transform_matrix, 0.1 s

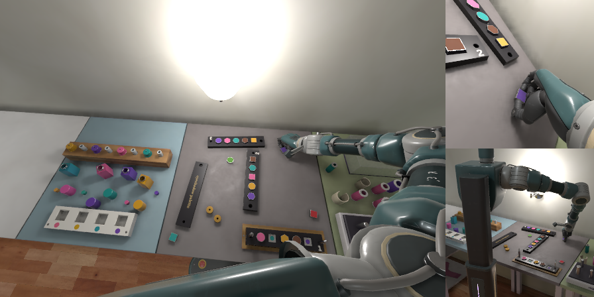R 511 -375 0, 0 0 -100, 98 22 0, 11, tips 18 29 106, 18 66 107, 6 44 68, -10 40 60, -21 39 55. Base. Camera 121 -17 753, 52 -9 -85, -17 -99 0
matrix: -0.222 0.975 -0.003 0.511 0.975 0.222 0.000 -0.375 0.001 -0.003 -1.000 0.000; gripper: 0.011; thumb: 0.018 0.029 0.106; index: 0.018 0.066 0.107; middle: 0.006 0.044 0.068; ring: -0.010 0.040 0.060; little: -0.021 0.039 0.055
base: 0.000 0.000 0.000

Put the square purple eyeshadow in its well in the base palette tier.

matrix: -0.264 0.964 0.015 0.508 0.964 0.264 0.016 -0.374 0.011 0.019 -1.000 0.020; gripper: 0.000; thumb: 0.018 0.034 0.104; index: 0.019 0.060 0.105; middle: 0.006 0.044 0.065; ring: -0.010 0.041 0.057; little: -0.021 0.039 0.053
